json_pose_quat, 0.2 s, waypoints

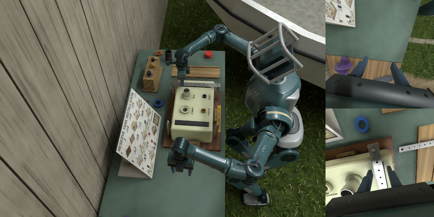R 506 -197 175, -1 0 -100, 2 -100 0, 40. L 450 469 292, 0 0 -100, -99 10 0, 64. Base. Camera 354 1143 1593, 14 -61 -78, -99 -12 -8
{"right": {"position": [0.506, -0.197, 0.175], "rotation": [0.000, -1.000, -0.012, 0.003], "gripper": 0.040}, "left": {"position": [0.450, 0.469, 0.292], "rotation": [0.001, -0.670, 0.742, 0.002], "gripper": 0.064}, "base": [0.000, 0.000, 0.000]}

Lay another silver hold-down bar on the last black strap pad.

{"right": {"position": [0.496, -0.210, 0.185], "rotation": [0.000, -0.998, -0.065, 0.003], "gripper": 0.044}, "left": {"rotation": [0.002, -0.670, 0.743, 0.002]}}
